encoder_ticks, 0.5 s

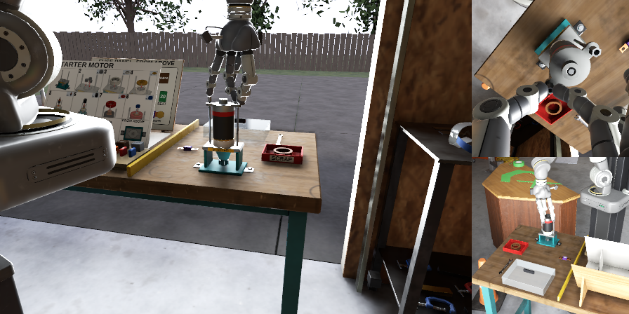R joints 36 15 27 112 -26 64 -85, 522 -96 207, 0 0 -100, 45 89 0, 5, tips 0 -15 176, 30 103 172, 0 13 177, -30 104 172. Torso joints 787. Base. Camera -167 -529 329, 79 50 -34, 54 -84 1
2453,2217,2356,3324,1756,2778,1079,5,0,-15,176,30,103,172,0,13,177,-30,104,172,787,0,0,2048

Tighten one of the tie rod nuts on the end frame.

2390,2214,2286,3319,1776,2779,1711,0,0,-6,172,30,96,176,0,1,172,-30,95,176,787,0,0,2048
